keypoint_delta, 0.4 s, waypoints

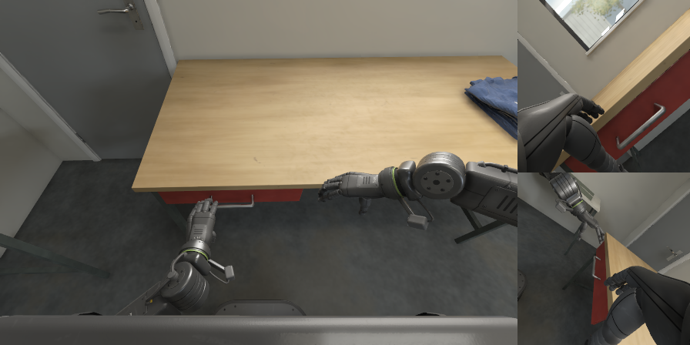R 199 472 240, -9 100 3, -94 -9 34, 81, tips 12 -11 103, 18 89 104, 3 90 105, -11 90 102, -24 88 86. L -123 554 234, 1 86 52, 0 52 -86, 81, tips 13 10 103, 18 -87 105, 4 -89 105, -11 -87 103, -23 -87 86. Base. Head 0 54. Camera 1359, 0 81 58, 100 0 0

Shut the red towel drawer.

R500500500t500500500i500499501m500500500r500500500l500500500 L481493486500500496500503497t500500500i500497499m500500500r500498500l500499500 B500500500
